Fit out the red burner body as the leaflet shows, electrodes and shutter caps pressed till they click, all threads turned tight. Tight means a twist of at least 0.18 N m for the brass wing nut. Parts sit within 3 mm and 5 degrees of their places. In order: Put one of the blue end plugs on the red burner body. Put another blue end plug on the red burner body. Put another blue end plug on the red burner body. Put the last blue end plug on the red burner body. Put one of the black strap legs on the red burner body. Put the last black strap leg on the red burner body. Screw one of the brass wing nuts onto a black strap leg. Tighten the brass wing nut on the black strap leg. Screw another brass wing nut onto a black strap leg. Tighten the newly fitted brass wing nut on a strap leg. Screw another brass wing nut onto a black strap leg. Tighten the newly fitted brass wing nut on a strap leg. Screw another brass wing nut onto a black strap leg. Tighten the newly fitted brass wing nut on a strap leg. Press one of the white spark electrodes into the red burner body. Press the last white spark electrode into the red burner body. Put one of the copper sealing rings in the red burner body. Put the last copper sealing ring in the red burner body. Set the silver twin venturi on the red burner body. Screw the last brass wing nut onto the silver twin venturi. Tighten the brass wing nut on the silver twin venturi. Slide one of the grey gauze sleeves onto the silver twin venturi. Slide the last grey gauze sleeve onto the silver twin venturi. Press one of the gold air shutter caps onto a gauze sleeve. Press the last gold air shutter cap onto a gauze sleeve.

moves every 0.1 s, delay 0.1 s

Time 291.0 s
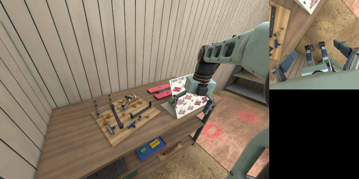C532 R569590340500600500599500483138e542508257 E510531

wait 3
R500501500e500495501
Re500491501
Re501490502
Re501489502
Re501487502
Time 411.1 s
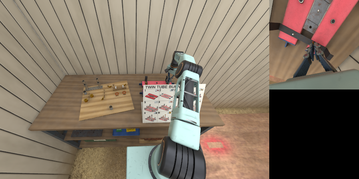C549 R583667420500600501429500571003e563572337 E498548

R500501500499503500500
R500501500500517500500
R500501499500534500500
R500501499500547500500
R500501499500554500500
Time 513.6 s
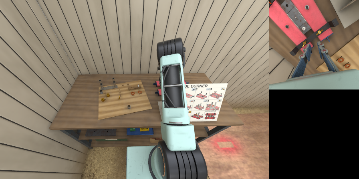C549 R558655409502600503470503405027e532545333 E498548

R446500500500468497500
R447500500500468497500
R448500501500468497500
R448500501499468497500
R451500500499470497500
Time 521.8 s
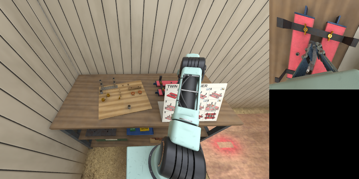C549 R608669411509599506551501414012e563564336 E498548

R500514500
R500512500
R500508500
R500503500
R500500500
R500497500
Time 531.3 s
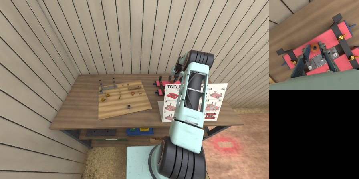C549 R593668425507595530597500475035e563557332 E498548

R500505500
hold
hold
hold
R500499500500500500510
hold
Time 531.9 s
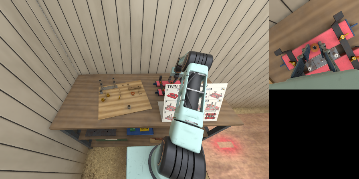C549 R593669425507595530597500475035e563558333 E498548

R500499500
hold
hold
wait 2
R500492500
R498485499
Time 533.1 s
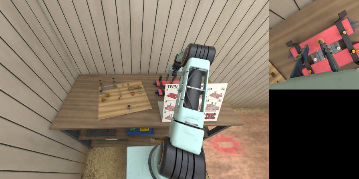C549 R583661421506596527598499479045e557548330 E498548

R448499482494493500503
R449500482495493500500
R449500482495493500500
R449500483494493500500
R448500483494493500500
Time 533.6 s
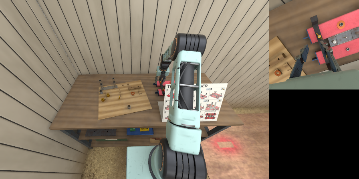C549 R552660411504598518600497495048e540538328 E498548

R449500483495493500500
R449500482495493501500
R448500482494493501500
R449500483495493501500
R448501482495493501500
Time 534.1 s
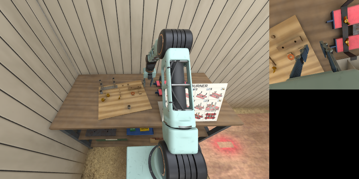C549 R526660402502599510600497507048e530535327 E498548

R448500482495493501500
R452500484495493501500
R459500486496494501500
R470501490497496501500
R481500493498497501500
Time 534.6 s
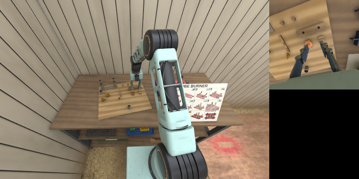C549 R500660393500600502598499520048e519535325 E498548

R492500497
hold
R500500501500500500500
hold
R500501500
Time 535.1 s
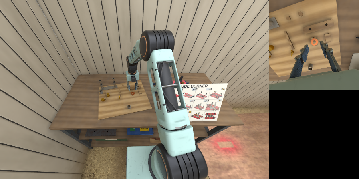C549 R495660391500600500597500523048e517536325 E498548

R501506500
R501513500
R500521500
R500525500
R500521500
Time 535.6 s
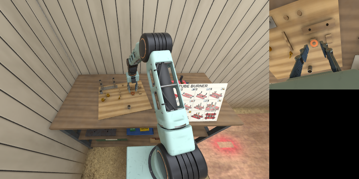C549 R495666391500600500597500523048e516539327 E498548

R500514500
R500506500
hold
R500500500
R500500500500500500484
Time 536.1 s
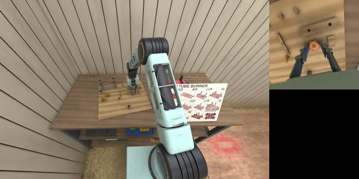C549 R495672391500600500597500523048e516543330 E498548

hold
hold
hold
hold
hold
R500493500500500500495
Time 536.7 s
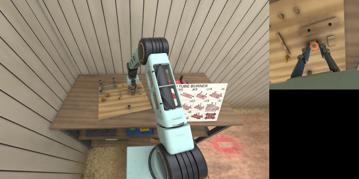C549 R495672391500600500597500523035e516543330 E498548

R501486500
R510480500500502500500
R521479501499505500500
R536481503499508500500
R546487504500510500500
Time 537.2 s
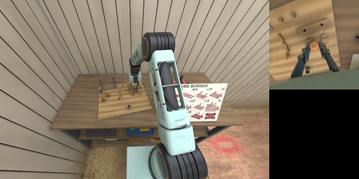C549 R504663392500600500599500516035e521536326 E498548

R551492504500510500500e528493498
R553494504500511500500
R554497504499511500500
R553499504499511499500
R553500504500511499500
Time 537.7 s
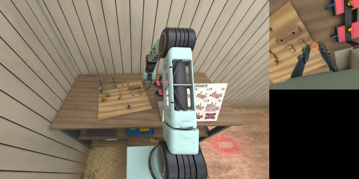C549 R533660394500600499600500495035e535535326 E498548

R553501504501511499500
R554500504501511500500
R554500504500511500500
R555500504500512500500
R553500505500512500500
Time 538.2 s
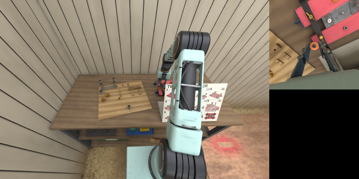C549 R560660396500600500597500476035e545537327 E498548

R554500504500511499500
R554500504500511499500
R550500504501511500500
R545500504501510500500
R533500503501506499500
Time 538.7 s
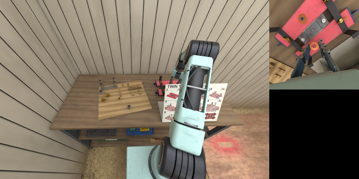C549 R588660398499600499590500456035e559545328 E498548

R520500502500504499500
R508500500
hold
R500500500
hold
hold
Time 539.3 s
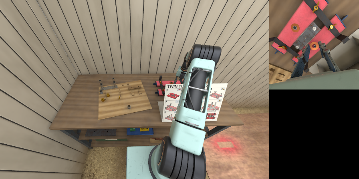C549 R596660399500600500587500451035e563549329 E498548

R499503498
R497507495
R495513492
R494517490
R496515493
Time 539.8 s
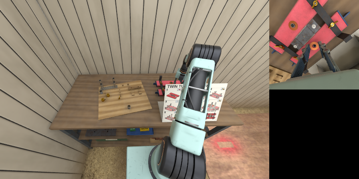C549 R594665396500600499587499451035e563548329 E498548

R498512497
R499510499500500501500
R500509500
hold
R500501500
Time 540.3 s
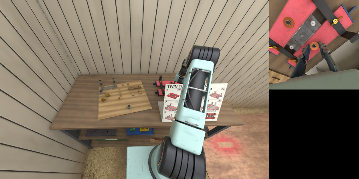C549 R594670395500600500587500451035e563550329 E498548

hold
hold
R500500500500500500510
R500498500
hold
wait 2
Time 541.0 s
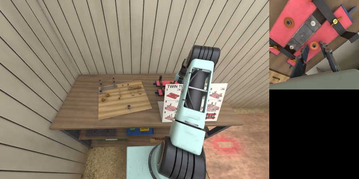C549 R594670395500600500587500451045e563550329 E498548

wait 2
R500493500
R498484500
R490475501500499500500
R480469503501497500490
R469465504501495500500
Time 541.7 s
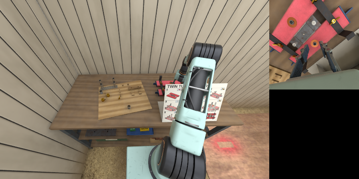C549 R592663395500600500587500451045e562546328 E498548

R463464505501495500500
R459466506501494500500
R458470505501494501500
R455474505501493501500
R454480506502493500500
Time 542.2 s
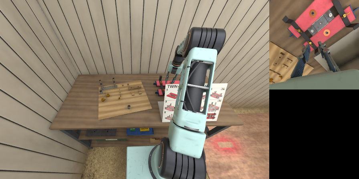C549 R569643398499600503592502462035e548530321 E498548

R452486507502493500500
R450490507502493501500
R448496507502492501500
R447499507502492500500
R445500507502492500500
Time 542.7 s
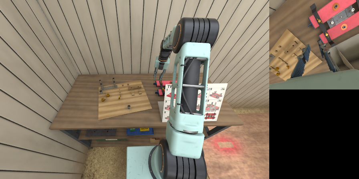C549 R545637401498600507597504474035e539526319 E498548

R446500507502492500500
R447500507502492500500
R446500507503492500500
R446500507503492500500
R446500507503492500500
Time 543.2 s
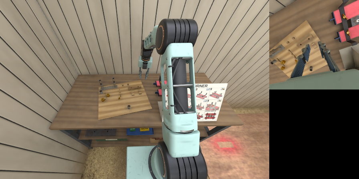C549 R515637405498599511599503490035e527527320 E498548

R445500508503492500500
R447500507503492499500
R446500507503492499500
R446500507502492500500
R446500507502492500500
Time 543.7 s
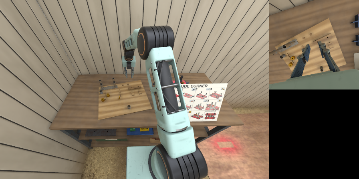C549 R482637409497599515600502507035e511535323 E498548

R445500508503492500500
R445500507504492499500
R450502506503493499500
R463512505502495500500
R481521504501497500500
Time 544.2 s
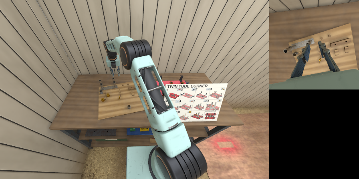C549 R453638413496598519598500521035e497547326 E498548

R493516502
hold
R500500500501500501500
hold
hold
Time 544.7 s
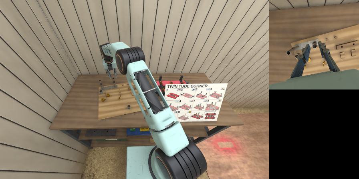C549 R450643414496598520597500522035e495550327 E498548

R500506500
R500513499
R501521499
R501525500
R500522500
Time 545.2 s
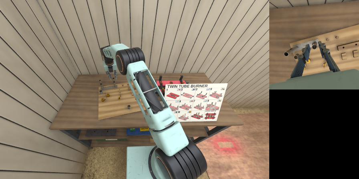C549 R450650413496598520597500522035e495553328 E498548

R500514500
R500506500
hold
hold
R500499500500500500465
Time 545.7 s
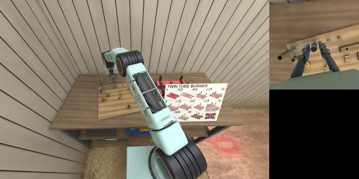C549 R450656413496598520597500522035e494555329 E498548

hold
hold
hold
hold
hold
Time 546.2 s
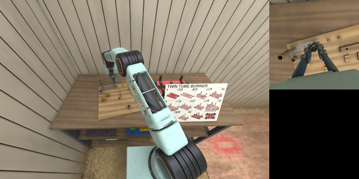C549 R450655413496598520597500522021e494555328 E498548

hold
hold
R500494500
R501486500
R508476499499503501500
R518469497499507502500
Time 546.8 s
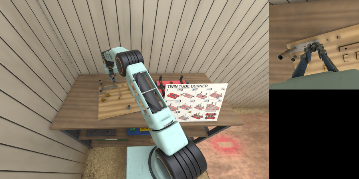C549 R451653413497598520597499522021e495553328 E498548

R532469496499511502500
R543472495498515502500
R549475493497517501500
R549478493497517501500
R549483493497518501500
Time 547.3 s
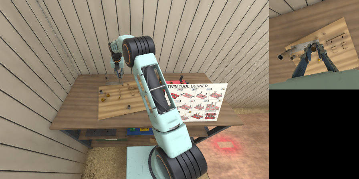C549 R469639411499598518600501500020e503539323 E498548

R551487493497519501500
R551492493498518501500
R553495493498519500500
R554497493498519500500
R553498493499519500500
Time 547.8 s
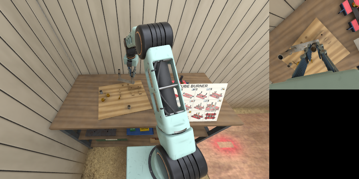C549 R500633407504599513592501462020e515528318 E498548

R552498493499519500500
R552498493499519500500
R554499493499519500500
R553499493500518499500
R553498492500519499500
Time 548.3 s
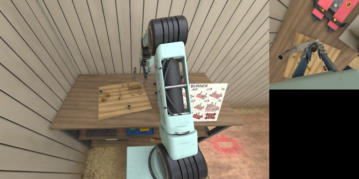C549 R530633403509599508572499431020e523526317 E498548

R552498492501519499500
R554498493501519499500
R553499493501519499500
R554501493501519498500
R552503493502518498500
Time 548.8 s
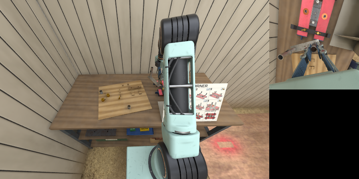C549 R559633399514599505543498410020e531526319 E498548

R552506493502518498500e519507506
R552507493502518498500
R548508494502517498500
R541507495502515498500
R529505496502511498500
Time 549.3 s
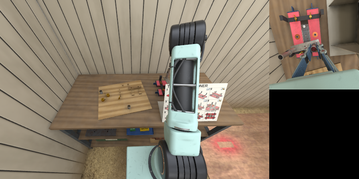C549 R587638395519598501510499400020e540532323 E498548

R518502498502506499500
R508499498
hold
hold
hold
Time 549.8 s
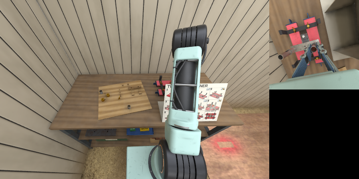C549 R594639394520598500502500400020e542533324 E498548

hold
hold
R500503500
R500508500502501499500
R500513500
R500515500502500500500
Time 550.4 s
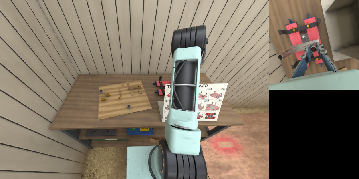C549 R594642394521598501501501400020e541534325 E498548

R500514500
R500510499
R499508499
R500508500
R500507500
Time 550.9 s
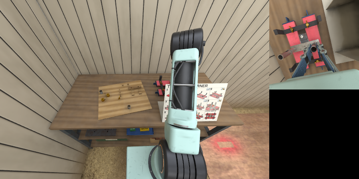C549 R594649394520598502501502400020e542536326 E498548

R500505500
hold
hold
R500501500500500500511
R500500500
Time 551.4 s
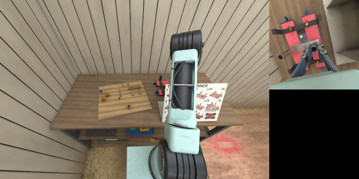C549 R594651394520598502501502400020e542537327 E498548

hold
hold
hold
hold
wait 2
R500493500
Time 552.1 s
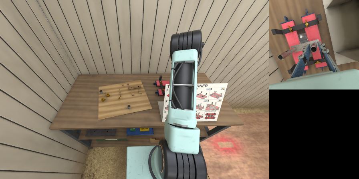C549 R594651394520598502501502400032e542537327 E498548

R500483500
R500470500
R498461499500499500486
R487463498499496501500
R473473496498493501500
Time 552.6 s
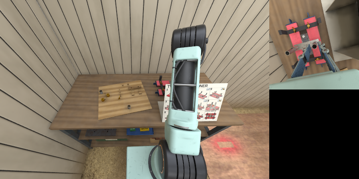C549 R593637394520598502502502400032e540530322 E498548

R459486495497489502500
R450496494497486502500
R446500493496484502500
R445500493496484503500
R445500492497484503500
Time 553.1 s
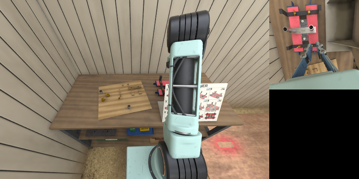C549 R568631391517599502527497404018e531522315 E498548

R446500492497484503500
R445500493497484503500
R445501493497484503500
R446500493497484502500
R446500492498484502500
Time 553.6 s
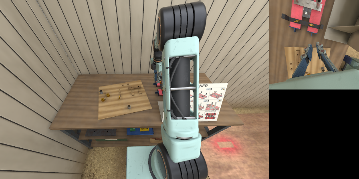C549 R540632387512599501553495415018e524519310 E498548

R445500493498484503500
R446500493498484503500
R445501493498484503500
R447503493498485503500
R449508493499485503500
